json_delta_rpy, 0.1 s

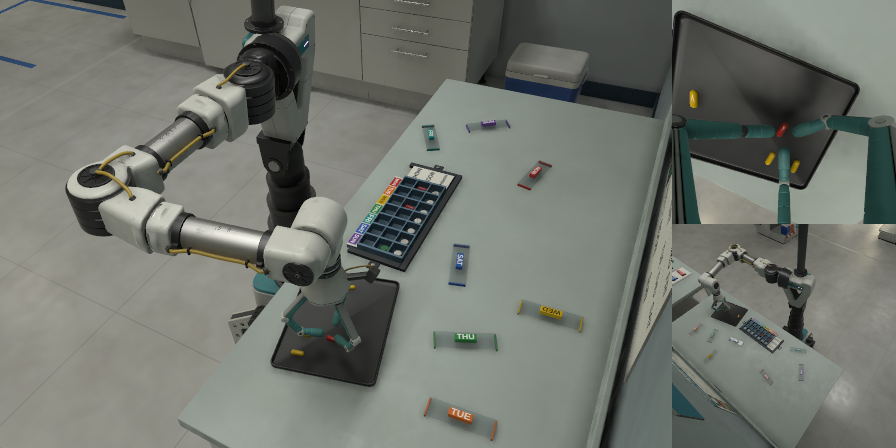R 320 -538 859, 0 0 -100, -10 -100 0, 27, tips 0 -20 168, 17 10 168, -17 10 167. Base. Camera 588 -1121 1744, -28 68 -68, 95 32 -7

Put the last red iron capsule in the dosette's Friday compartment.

{"arm": {"position": {"x": 0.0, "y": -0.3, "z": -4.2}}}
